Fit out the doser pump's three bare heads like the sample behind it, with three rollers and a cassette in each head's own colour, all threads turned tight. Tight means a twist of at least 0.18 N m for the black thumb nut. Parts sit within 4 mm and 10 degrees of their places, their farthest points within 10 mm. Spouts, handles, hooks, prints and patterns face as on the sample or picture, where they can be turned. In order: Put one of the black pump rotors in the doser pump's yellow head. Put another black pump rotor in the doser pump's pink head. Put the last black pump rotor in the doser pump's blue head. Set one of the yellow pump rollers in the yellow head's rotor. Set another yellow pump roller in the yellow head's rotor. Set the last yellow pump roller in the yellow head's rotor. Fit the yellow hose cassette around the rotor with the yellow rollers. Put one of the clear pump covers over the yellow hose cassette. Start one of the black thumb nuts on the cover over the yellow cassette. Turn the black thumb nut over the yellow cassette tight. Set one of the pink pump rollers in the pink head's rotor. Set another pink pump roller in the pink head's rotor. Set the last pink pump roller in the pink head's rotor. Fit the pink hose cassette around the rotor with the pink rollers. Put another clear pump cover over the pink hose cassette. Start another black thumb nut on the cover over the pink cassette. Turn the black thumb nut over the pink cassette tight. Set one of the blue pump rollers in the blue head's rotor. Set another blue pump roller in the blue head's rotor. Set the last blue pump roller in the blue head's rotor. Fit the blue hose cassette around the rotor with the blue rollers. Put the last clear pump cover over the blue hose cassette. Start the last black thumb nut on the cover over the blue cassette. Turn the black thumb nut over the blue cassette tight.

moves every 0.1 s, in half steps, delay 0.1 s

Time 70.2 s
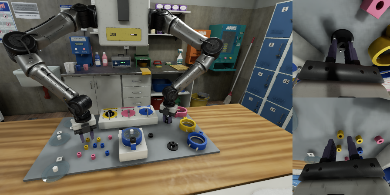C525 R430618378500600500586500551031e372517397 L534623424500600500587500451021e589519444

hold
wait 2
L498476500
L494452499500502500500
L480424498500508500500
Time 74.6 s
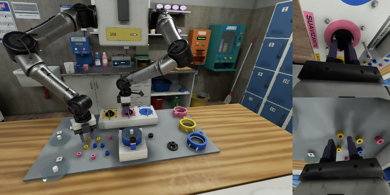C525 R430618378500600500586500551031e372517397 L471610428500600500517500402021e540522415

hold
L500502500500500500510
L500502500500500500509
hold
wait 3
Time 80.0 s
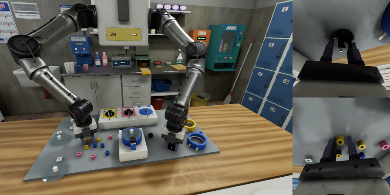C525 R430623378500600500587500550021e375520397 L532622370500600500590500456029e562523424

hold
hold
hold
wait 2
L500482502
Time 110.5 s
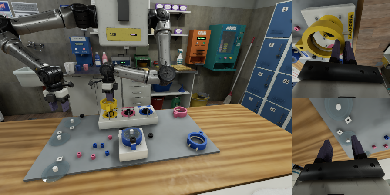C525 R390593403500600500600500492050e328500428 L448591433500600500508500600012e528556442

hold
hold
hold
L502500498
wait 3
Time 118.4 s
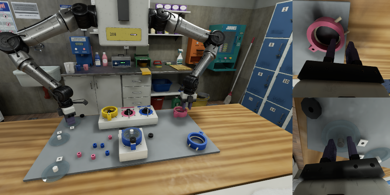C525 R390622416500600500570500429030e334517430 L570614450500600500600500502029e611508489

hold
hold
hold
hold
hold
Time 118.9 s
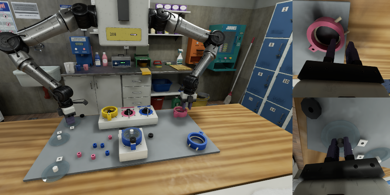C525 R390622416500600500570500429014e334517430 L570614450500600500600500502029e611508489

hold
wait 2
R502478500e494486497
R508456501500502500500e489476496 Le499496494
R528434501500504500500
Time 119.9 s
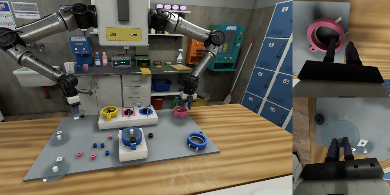C525 R407601418500600500565500424014e335514426 L570614450500600500600500502029e611508488

R597450512500512500500e552528451
R601456512500512500500
R601460512500514500500
R604466511502514500500
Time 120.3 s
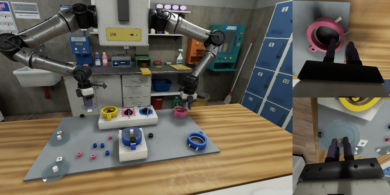C525 R428592420500600500557500418014e347522416 L570614450500600500600500502029e611508488

R604474511500514500500e590542453
R590488510500512500500
R570502509500508498500
R538518505e534536504
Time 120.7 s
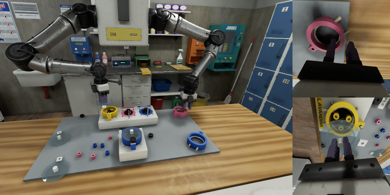C525 R444590422500600500551500414014e364530409 L570614450500600500600500502029e611508488

R514526503500502500500e511534518
R502520500e501524518
hold
R500500498
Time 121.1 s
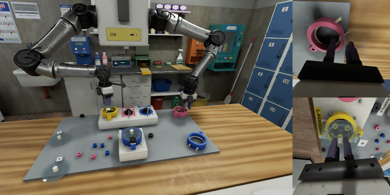C525 R446594422500600500550500414014e365535412 L570614450500600500600500502029e611508488

hold
hold
R500506500
R500512500
R500516502
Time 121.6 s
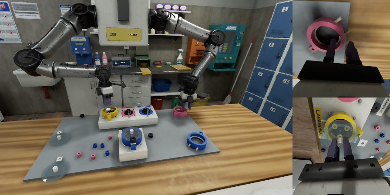C525 R445594422500600500550500414014e366535412 L570614450500600500600500502029e611508488

R500516502
R500514500
R500514500
R500516500
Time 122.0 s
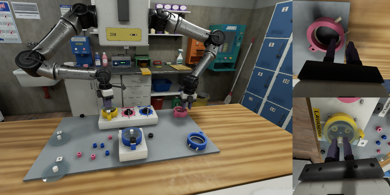C525 R445598422500600500550500414014e366536413 L570614450500600500600500502029e611508488

R500516500
R500518500
R500518500
R500512500
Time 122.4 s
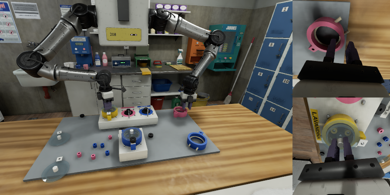C525 R445602422500600500550500414014e366538414 L570614450500600500600500502029e611508488

hold
hold
R500500500500500500510
R500500500500500500509
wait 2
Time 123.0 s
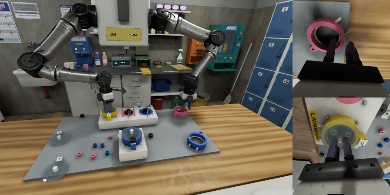C525 R445602422500600500550500414014e366538415 L570614450500600500600500502029e611508488

hold
hold
R500490500
R500470500
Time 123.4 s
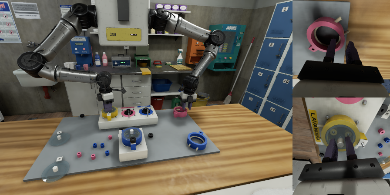C525 R445602422500600500550500414023e366538414 L570614450500600500600500502029e611508488

R502458498500496500500e501482484
R507462493500490500500
R513474486500482500518
R517484483500476500500
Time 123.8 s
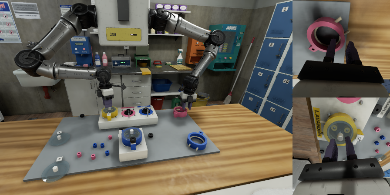C525 R446595422500600500555500416023e367534411 L570614450500600500600500502029e611508488

R522490480500470500500
R525494476500464500500
R525498474500462500500
R525500476500462500500e529482473
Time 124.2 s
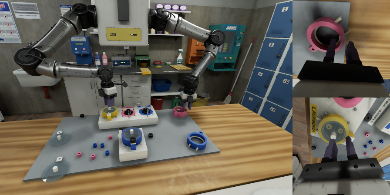C525 R452593416500600500575500433039e372532406 L570614450500600500600500502029e611508488

R525504474500462500500
R527504474500462500500
R527506476500462500500
R527508474500462500500
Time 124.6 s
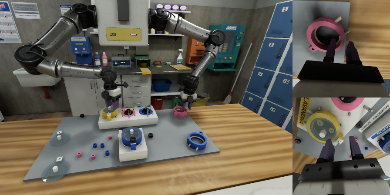C525 R456594412500600500588500453041e378529401 L570614450500600500600500502029e611508488

R525512474500462500500
R525514474500462500500
R525518476500462500500e532488483
R525520474500462500500e533488484
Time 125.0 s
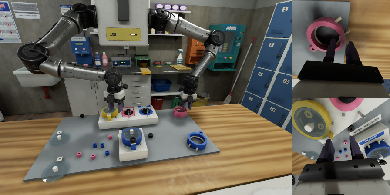C525 R462596407500600500598500479041e384527398 L570614450500600500600500502029e611508488

R525526474498462500500e533494488
R525536476500464500500
R519544483500472500500
R512546488500482500500
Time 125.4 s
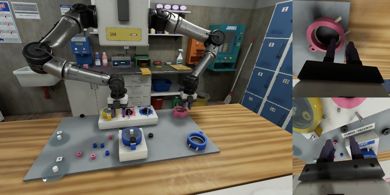C525 R467603401500600500600500505041e391527396 L570614450500600500600500502029e611508488

R505536495
R500518498
R500504500
R500500500500498500500
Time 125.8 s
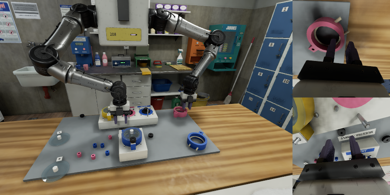C525 R468609400500600500599500511041e393530398 L570614450500600500600500502029e611508488

hold
hold
hold
R502508500
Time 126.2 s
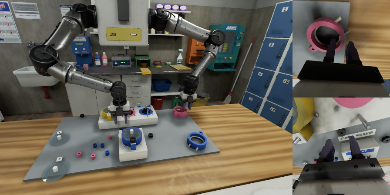C525 R468609400500600500599500512041e393530397 L570614450500600500600500502029e611508488

R502518500
R502530502
R500536500
R500544500e510516510
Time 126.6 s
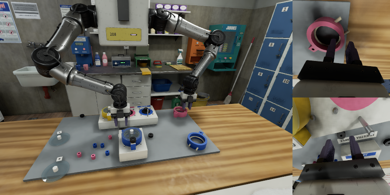C525 R468615400500600500599500512041e395532399 L570614450500600500600500502029e611508488

R498548500e512518510
R500542500e510518510
R500532500e508514510
R500518500
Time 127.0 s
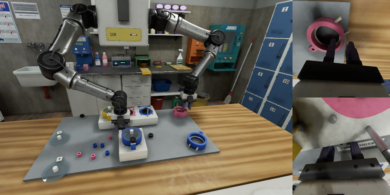C525 R468623401500600500599500512041e397536401 L570614450500600500600500502029e611508488

hold
hold
R500498500500500498460
hold
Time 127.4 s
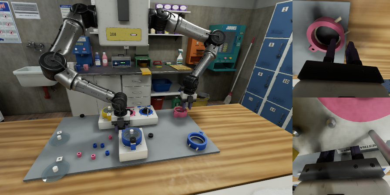C525 R468624400500600500599500512041e397536402 L570614450500600500600500502029e611508488

hold
hold
hold
hold
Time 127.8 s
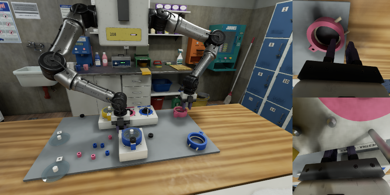C525 R468623400500600500599500512025e397536402 L570614450500600500600500502029e611508488

hold
hold
R500480500
R500456500
R496426501
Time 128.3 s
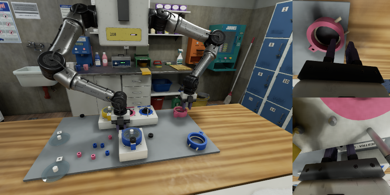C525 R468619400501600500599499512025e396534400 L570614450500600500600500502029e611508488

R489408506500496502500e471452472
R473402513500488502500e458444472
R458406521500482500500e445444480
R440416530500476500500e433446488
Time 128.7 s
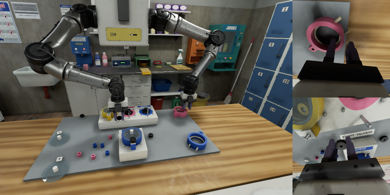C525 R463600403500600500598500519025e387524396 L570614450500600500600500502029e611508488

R433430534500474500500
R439454532502476500500
R451478526502480502500
R473504515
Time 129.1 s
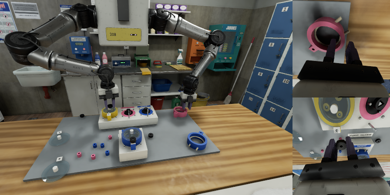C525 R451589409500600500594500535025e375516396 L570614450500600500600500502029e611508488

R489520506500496500500
R500518502
R500508500
hold
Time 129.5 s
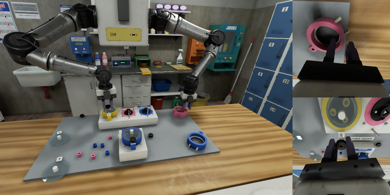C525 R450592410500600500593500536025e374518397 L570614450500600500600500502029e611508488

hold
R500510500
R500520498
R502524500
R502524500
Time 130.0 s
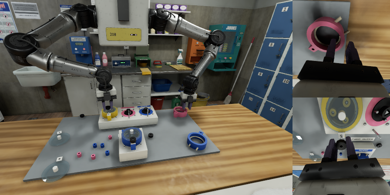C525 R450595410500600500593500536025e374519397 L570614450500600500600500502029e611508488

R502520500
R500518498
R498516500
R498518500
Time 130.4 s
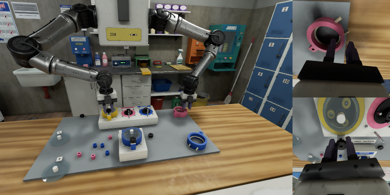C525 R450599410500600500593500536025e375522398 L570614450500600500600500502029e611508488

R500512500
Re505494495
hold
hold
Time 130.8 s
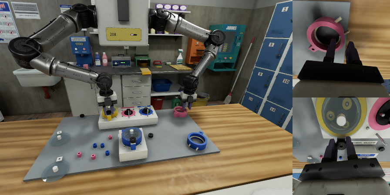C525 R450601410500600500593499536025e376521398 L570614450500600500600500502029e611508488

R500502500500538500500
R500502500500576500500
R500502500500596500500
R500502498500598500500e487532526
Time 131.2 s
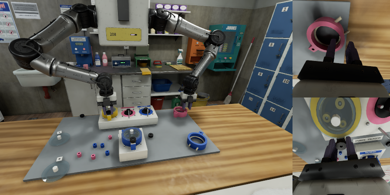C525 R450601410501600500600499495025e373526402 L570614450500600500600500502029e611508488

R500502498500598500500
R500502498500600500500
R502502498502600500500e491534529
R502502498502598500500
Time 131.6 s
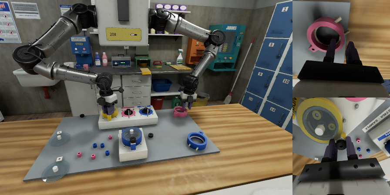C525 R450601410500600499573499431025e371533407 L570614450500600500600500502029e611508488

R502502498502598500500
R502502498502596500500e493548550
R503502496502582498500e495558562
R505500497500566498500e503578586
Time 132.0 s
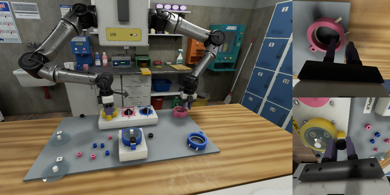C525 R450601410500600499522499403025e369542417 L570614450500600500600500502029e611508488

R505500497500556498500e516596615
R503502496500546498500e524584612
R501502496502526498500
hold
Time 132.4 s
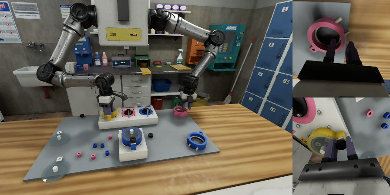C525 R450601410500600499486499401025e372557435 L570614450500600500600500502029e611508488

hold
hold
R501502496502500498511
hold
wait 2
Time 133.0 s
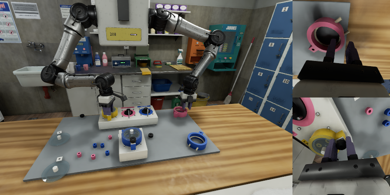C525 R450601410500600499485499401027e372557436 L570614450500600500600500502029e611508488

hold
hold
R502498500500480500500e504508509
R500498500500436500500
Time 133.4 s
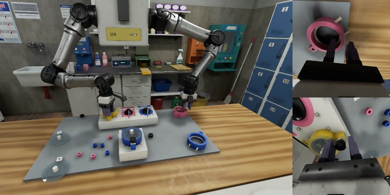C525 R450601409500600500490500400036e373557436 L570614450500600500600500502029e611508488

R502500502500400500500
R498500498498384500500
R500500500500384500500
R500500502500384500500
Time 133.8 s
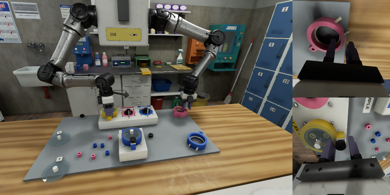C525 R450601409500600500562500422036e370552428 L570614450500600500600500502029e611508488

R500500500500384500500
R498498500500384500500e495460452
R500498500500384500500
R500500500500384500500
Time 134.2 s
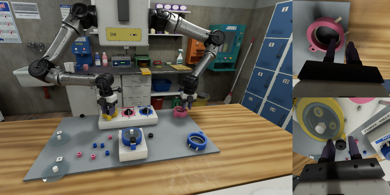C525 R450601409500600500600500493036e369544419 L570614450500600500600500502029e611508488

R500500500500384500500e504460458
R500500500500382500500
R500498500500382500500
R500500502500384500500
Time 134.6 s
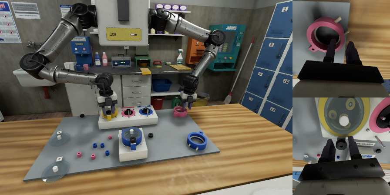C525 R450601409500600500579500562036e370536411 L570614450500600500600500502029e611508488

R500500502500384500500e511460461
R500500500500384500500
R500498498500384500500
R500500500500384500500
